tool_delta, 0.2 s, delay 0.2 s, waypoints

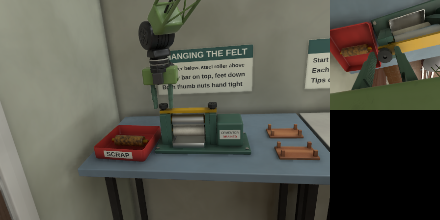R -30 270 795, 0 100 -1, 98 0 -20, 42. Base. Camera 411, -3 33 94, 100 9 0

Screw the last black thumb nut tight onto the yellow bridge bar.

R500499501500500443470 B500500500
